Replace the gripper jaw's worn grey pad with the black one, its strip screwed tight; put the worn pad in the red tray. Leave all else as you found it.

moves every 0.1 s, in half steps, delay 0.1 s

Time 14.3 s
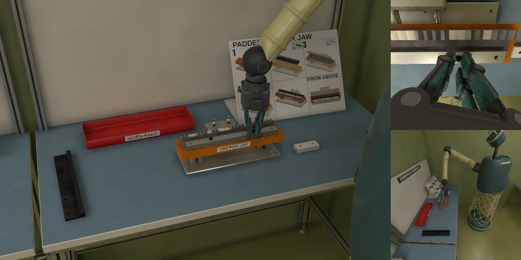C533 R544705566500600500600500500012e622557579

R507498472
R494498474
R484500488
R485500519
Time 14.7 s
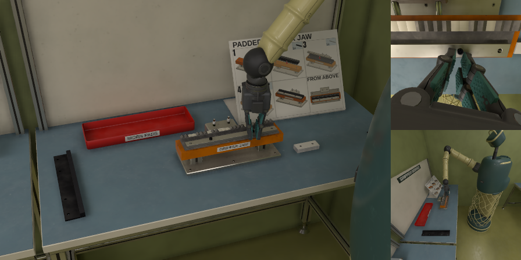C533 R544705562500600500600500500013e621556578

R491498539
R500498532
R509500512
R511500481
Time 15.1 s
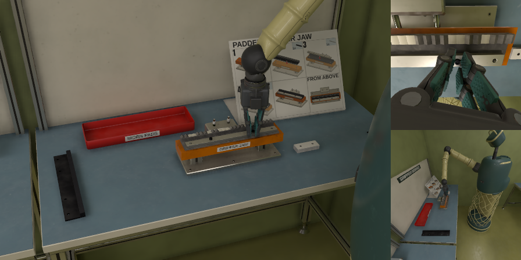C533 R544705567501600500600499500012e622557579

R504498461
R494498466
R484500488
R484500521
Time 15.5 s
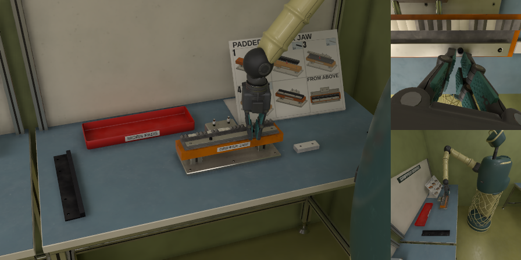C533 R544705561500600501600500500013e620556578

R492500542
R502502533
R510500510
R509500480
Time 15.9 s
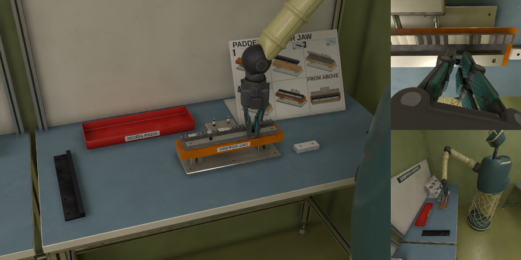C533 R544705567501600500600499500012e622557579

R504498461
R493498468
R483500490
R485502522
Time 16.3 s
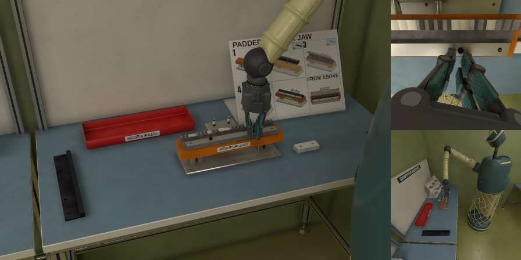C533 R544705561500600501600500500013e620555578

R490500541
R500500532
R510502510
R511502481
